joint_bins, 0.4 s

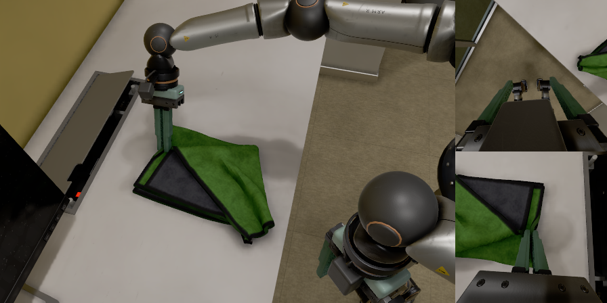R joints 76 57 -88 31 -59 76 -72, 520 -530 19, 25 36 -90, 65 -75 -11, 5. L joints 105 1 -89 64 103 -98 65, 473 -31 213, 0 0 -100, 0 -100 0, 80. Torso joints 244. Camera 708 74 798, -30 -53 -79, -86 50 0

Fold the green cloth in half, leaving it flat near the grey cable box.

138 156 124 186 114 111 156 0 128 128 128 129 128 128 128 255 128
